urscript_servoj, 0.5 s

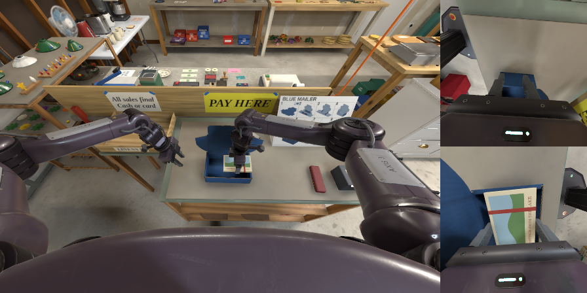R joints 73 23 -98 80 -73 -13 58, 482 -84 119, 0 0 -100, -100 3 0, 90. L joints 74 52 -96 93 -59 5 37, 479 190 152, -1 -34 -94, 100 -3 0, 40. Torso joints 874. Base. Head 0 55. Camera 130 1 774, 57 0 -82, 0 -100 0
servoj([1.2724, 0.3978, -1.7064, 1.4030, -1.2711, -0.2281, 1.0177]) # right
rq_move(48) # right
servoj([1.2871, 0.9076, -1.6796, 1.6160, -1.0331, 0.0859, 0.6411]) # left
rq_move(163) # left
set_torso([0.874])
set_base([0.000, 0.000, 0.0000])
set_head([-0.0003, 0.9615])

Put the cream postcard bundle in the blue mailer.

servoj([1.1825, 0.2063, -1.7543, 1.1482, -1.1657, -0.2370, 0.9569]) # right
rq_move(59) # right
servoj([1.2864, 0.9067, -1.6797, 1.6162, -1.0321, 0.0846, 0.6419]) # left
set_base([0.000, 0.000, 0.0003])
